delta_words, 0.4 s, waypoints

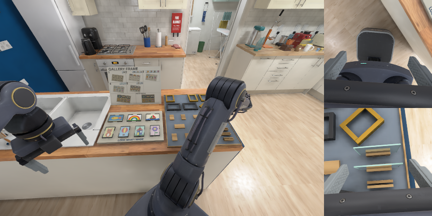R 402 561 585, -2 82 57, 100 0 4, 108. L -309 364 180, 0 100 0, 64 0 77, 110. Base. Head -50 42. Camera 645, 0 67 74, 100 0 0

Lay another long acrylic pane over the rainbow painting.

R down 20 cw 1 L tipaway 0 B500500500 E500500
